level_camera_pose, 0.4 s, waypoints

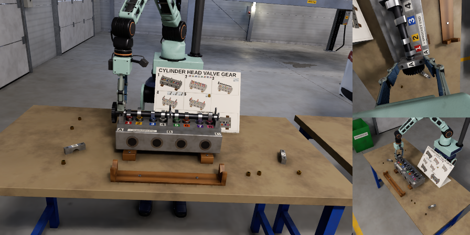R -183 391 1026, -2 100 0, 4 0 -100, 79. Base. Camera 1387, 3 39 92, 100 -7 0
R454598506498600500504500400079 B500500500

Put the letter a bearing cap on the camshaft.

R454600506497600500504500400055
